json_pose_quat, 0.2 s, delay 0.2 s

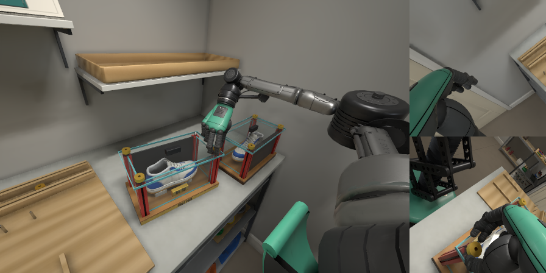R 420 -412 179, 1 -1 -100, -35 94 -1, 28, tips 15 25 124, 24 68 125, 6 68 125, -10 40 66, -22 39 59. L 443 427 421, 0 1 -100, -100 0 0, 96, tips 15 12 123, 21 -106 124, 4 -106 125, -13 -107 122, -28 -104 102. Base. Head -42 26. Camera 127 -61 494, 61 -60 -52, -66 -75 9
{"right": {"position": [0.420, -0.412, 0.179], "rotation": [0.003, -0.175, 0.984, -0.006], "gripper": 0.028, "thumb": [0.015, 0.025, 0.124], "index": [0.024, 0.068, 0.125], "middle": [0.006, 0.068, 0.125], "ring": [-0.010, 0.040, 0.066], "little": [-0.022, 0.039, 0.059]}, "left": {"position": [0.443, 0.427, 0.421], "rotation": [0.002, -0.708, 0.706, 0.002], "gripper": 0.096, "thumb": [0.015, 0.012, 0.123], "index": [0.021, -0.106, 0.124], "middle": [0.004, -0.106, 0.125], "ring": [-0.013, -0.107, 0.122], "little": [-0.028, -0.104, 0.102]}, "base": [0.000, 0.000, 0.000], "head": [-0.728, 0.451]}

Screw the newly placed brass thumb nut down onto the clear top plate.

{"right": {"position": [0.419, -0.413, 0.178], "rotation": [-0.001, -0.578, 0.816, -0.007]}}
